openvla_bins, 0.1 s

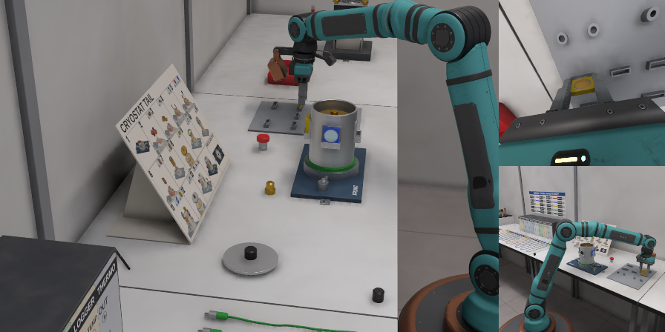R 166 -210 2254, 0 90 44, -18 43 -89, 39. Camera 827, 1 -90 -44

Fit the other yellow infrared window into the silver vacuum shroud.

128 124 127 128 128 128 67
